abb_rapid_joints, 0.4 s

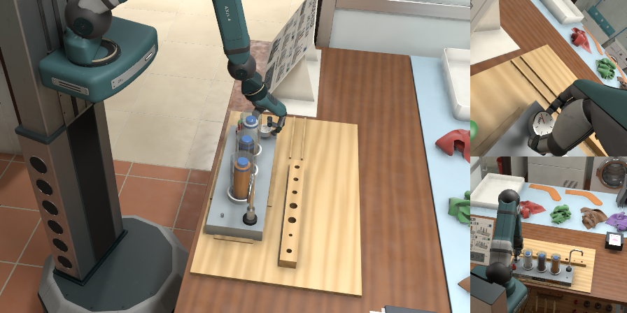R joints -23 45 122 -15 0, 480 196 71, -14 -7 -99, 91 39 -16, 28, tips 18 15 124, 15 70 125, 7 45 69. Torso joints 776. Base. Camera 923 -1009 1096, -31 68 -66, 90 43 3
MoveAbsJ [-23.1,45.3,121.6,-14.8,-0.4], vmax, fine, tool0;
g_MoveTo 27.7;
Set_thumb [18.0,15.1,124.1];
Set_index [15.0,70.2,124.7];
Set_middle [6.7,45.5,69.0];
Set_torso [775.8];
Set_base [0.0,0.0,0.0];

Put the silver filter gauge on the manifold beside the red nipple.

MoveAbsJ [-23.1,45.4,121.4,-14.4,-0.4], vmax, fine, tool0;
g_MoveTo 20.0;
Set_thumb [-2.6,21.3,124.4];
Set_index [34.7,64.3,124.8];
Set_middle [6.6,45.4,68.2];
